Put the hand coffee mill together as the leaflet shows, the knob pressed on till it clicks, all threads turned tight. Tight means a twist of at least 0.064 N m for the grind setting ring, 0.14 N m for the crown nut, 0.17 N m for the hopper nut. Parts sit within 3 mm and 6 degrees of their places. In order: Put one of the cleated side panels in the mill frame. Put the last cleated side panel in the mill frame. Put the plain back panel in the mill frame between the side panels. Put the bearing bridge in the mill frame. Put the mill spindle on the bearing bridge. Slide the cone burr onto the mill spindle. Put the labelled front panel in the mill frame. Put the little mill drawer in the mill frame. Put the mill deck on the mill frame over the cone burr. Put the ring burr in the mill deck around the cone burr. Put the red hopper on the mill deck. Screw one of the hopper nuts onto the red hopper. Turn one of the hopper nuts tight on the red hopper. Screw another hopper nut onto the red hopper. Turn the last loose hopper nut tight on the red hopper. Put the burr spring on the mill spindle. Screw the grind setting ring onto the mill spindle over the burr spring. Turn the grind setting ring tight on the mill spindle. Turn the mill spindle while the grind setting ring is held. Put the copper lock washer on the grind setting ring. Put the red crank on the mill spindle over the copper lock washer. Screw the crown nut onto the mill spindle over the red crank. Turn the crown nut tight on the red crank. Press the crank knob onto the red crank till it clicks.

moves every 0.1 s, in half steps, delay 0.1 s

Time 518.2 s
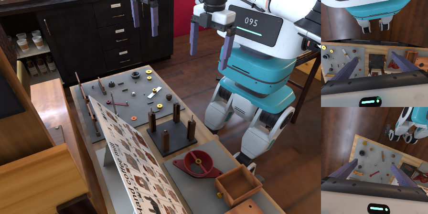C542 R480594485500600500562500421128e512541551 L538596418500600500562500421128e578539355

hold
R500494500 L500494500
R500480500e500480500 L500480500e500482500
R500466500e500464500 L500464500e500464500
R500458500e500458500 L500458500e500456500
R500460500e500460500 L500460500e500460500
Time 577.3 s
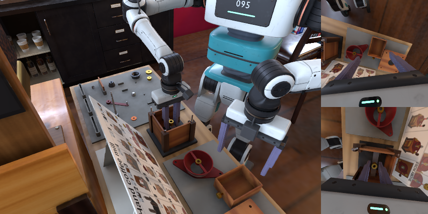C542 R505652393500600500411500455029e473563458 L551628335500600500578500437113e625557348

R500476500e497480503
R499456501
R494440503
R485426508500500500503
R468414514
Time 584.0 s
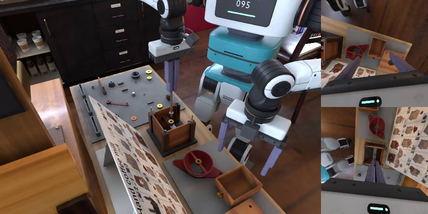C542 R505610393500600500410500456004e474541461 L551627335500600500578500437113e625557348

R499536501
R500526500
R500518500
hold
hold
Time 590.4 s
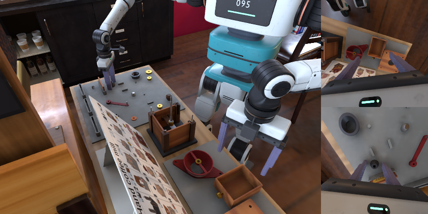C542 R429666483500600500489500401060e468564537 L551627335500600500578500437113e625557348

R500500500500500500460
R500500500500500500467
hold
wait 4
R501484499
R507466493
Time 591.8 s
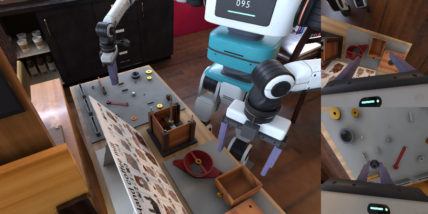C542 R439653471499600500496500400033e469563537 L551627335500600500578500437113e625557348

R563452425500486497500e481484458 Le499500501
R562452426499486499500
R562452426500486500500
R563454425501486499500
R561454423499486499500
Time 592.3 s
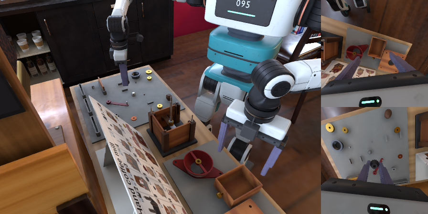C542 R457640451499600501510501400033e464559526 L551627335500600500578500437113e625557348

R563454425499486499500e487476431
R564454426500486500500e489474425
R562452426500486500500e494474424
R563452425499486499500e500470416
R563454425499486499500
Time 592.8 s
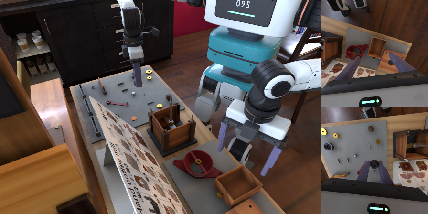C542 R474627430499600501523501403033e460553505 L551627335500600500578500437113e625557348

R563454425500486500500
R562452426500486500500
R562452426499486499500
R563454425499486499500
R562458426500486500500
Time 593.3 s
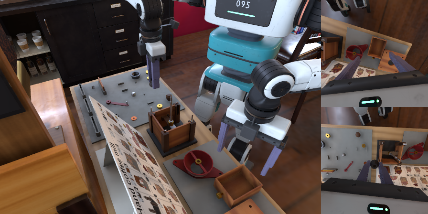C542 R492614409500600501536501407033e464546481 L551627335500600500578500437113e625557348

R560468428500486500500
R554480435497488500500e538482434
R536500457497492500500
R519512479
R505512494
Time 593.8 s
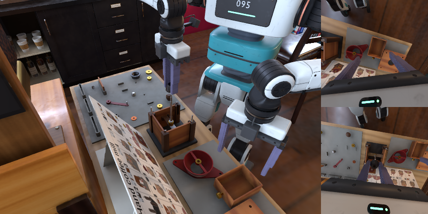C542 R505609393499600501546501411033e474541462 L551627335500600500578500437113e625557348

R500504497
R500500500
hold
R500500500
R497504500500502500500
R497508500500506500500
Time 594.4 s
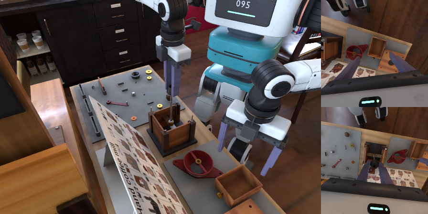C542 R506610393500600500546500411033e474542461 L551627335500600500578500437113e625557348

R497512500
R499514501500502500500
R499514501500502500500
R500510500
R500504500
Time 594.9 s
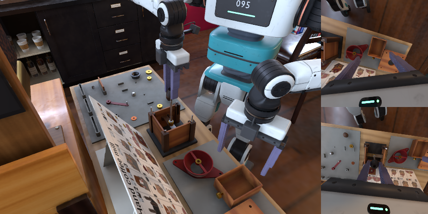C542 R505614393500600500543500410033e473544461 L551627335500600500578500437113e625557348

hold
hold
R500512500
R500528500
R500540500
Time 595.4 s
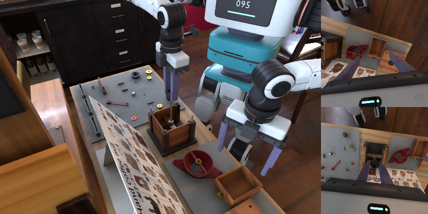C542 R505616393500600500542500409033e473545461 L551627335500600500578500437113e625557348

R500546500
R500550500
R500550500
R500550500
R500548500
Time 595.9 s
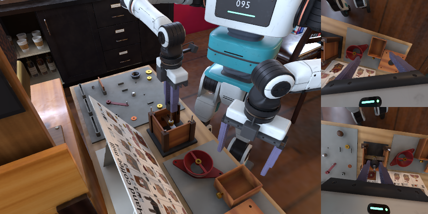C542 R505630393500600500543500409033e473551460 L551627335500600500578500437113e625557348

R500542500
R500534500
R500524500
R500514500
R500506500
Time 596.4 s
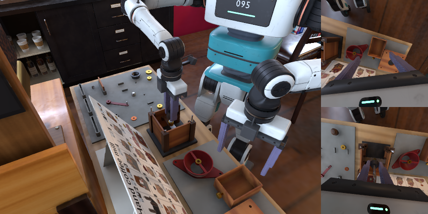C542 R505639393500600500543500409033e473557459 L551627335500600500578500437113e625557348

hold
hold
R501512501
R500526500
R500526500
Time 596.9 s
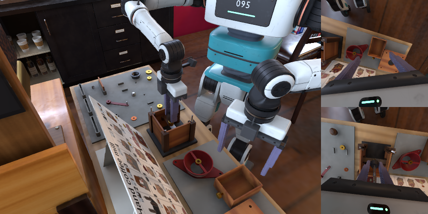C542 R505642393500600500542500409033e473558459 L551627335500600500578500437113e625557348

R500516500
R500508500
hold
hold
R500504500500500500510
R500504500500500500509
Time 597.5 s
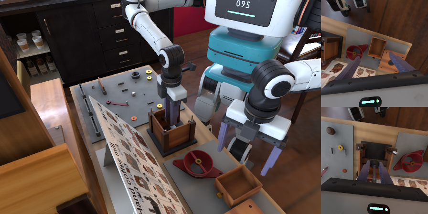C542 R505645393500600500543500409033e473560458 L551627335500600500578500437113e625557348

hold
hold
R500496500
R501482501
R500464500
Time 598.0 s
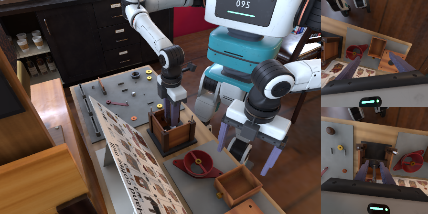C542 R505645393500600500543500409042e473560458 L551627335500600500578500437113e625557348

R499444501e499468504
R499426501500500500490e499458507
R497408503500502500500e499454510
R493398507501504499500e498450517
R484396515501508499500
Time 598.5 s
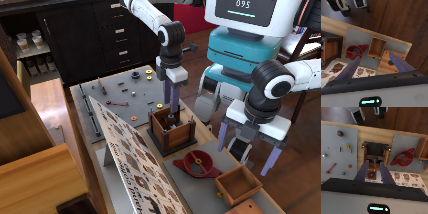C542 R505625394500600500542500409033e472551460 L551627335500600500578500437113e625557348

R473408524500514500500
R454452545500524500500
R434498564503534500500
R424526572503538500500
R424536572500538500500
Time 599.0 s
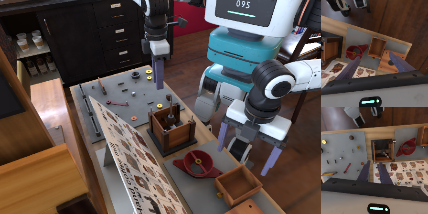C542 R492611405500600500521500402032e467543474 L551627335500600500578500437113e625557348

R424538572500538500500e476516586
R424536572501538501500
R425536570501538501500
R426536573500538500500
R426536573501538499500
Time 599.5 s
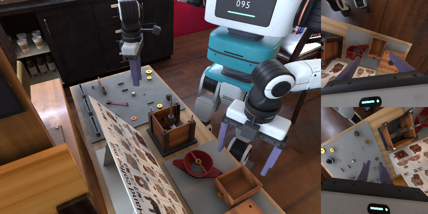C542 R471622425500600500484500401032e461549497 L551627335500600500578500437113e625557348

R424536572501538501500
R425536570501538501500
R427538571500538500500e508514559
R424536572500538500500
R424534572500538500500
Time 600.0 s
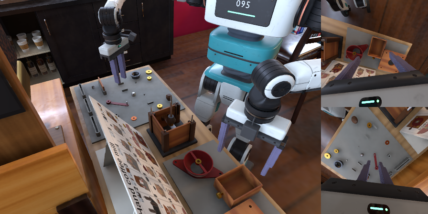C542 R450632445500600500449500414032e462555517 L551627335500600500578500437113e625557348

R424536572501538501500
R424538572501538501500
R425536570501538501500
R427536571501538501500
R430534566499536501500
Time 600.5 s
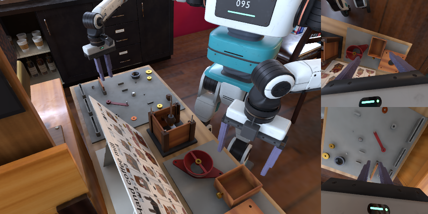C542 R429642465501600500421501438032e465559528 L551627335500600500578500437113e625557348

R440530557499530501500
R461530537501518501500
R482528516501508501500
R494516503
hold
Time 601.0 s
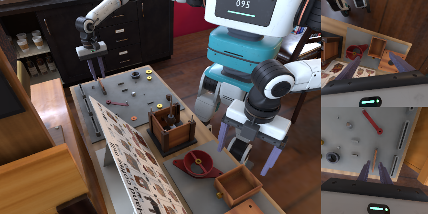C542 R418650476501600500411501455032e465562530 L551628335500600500578500437113e625557348

R500500500
hold
R500502500
R501510499499502501500
R504518498
R503526500
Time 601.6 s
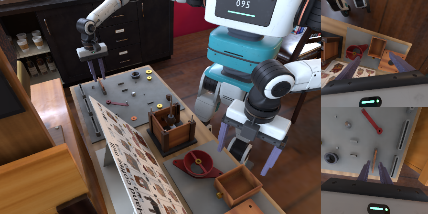C542 R418652476500600500411500455032e465562530 L551627335500600500578500437113e625557348

R501530499
R499524499e494500489
R499514499
hold
R501502501
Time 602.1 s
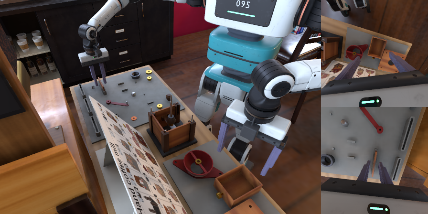C542 R418658475500600500411500455032e464563528 L551628335500600500578500437113e625557348

R500500500500500500468
R500500500
hold
hold
hold
hold
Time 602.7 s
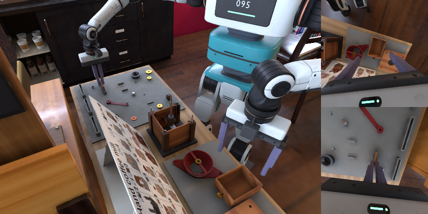C542 R418658475500600500411500455005e464563528 L551627335500600500578500437113e625557348

hold
hold
R500484500
R500466500
R504452496
R514446491
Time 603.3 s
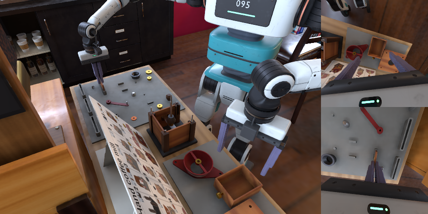C542 R418654475500600500411499455005e465562529 L551627335500600500578500437113e625557348

R538454470
R564470450
R576478440
R582478437
R582478437e492488476
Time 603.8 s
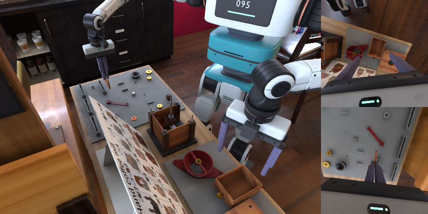C542 R431643466499600500411499455005e465560531 L551627335500600500578500437113e625557348

R581478438e490484469
R581480438
R582480437
R582478437
R581478438
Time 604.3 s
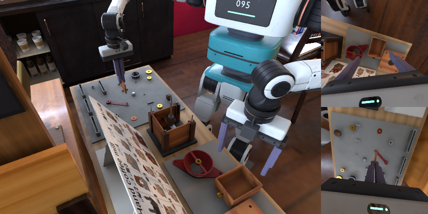C542 R454637448499600500411499455005e463557522 L551627335500600500578500437113e625557348

R581480438e490482440
R581478438e494478427
R582478437
R580478435
R581478438
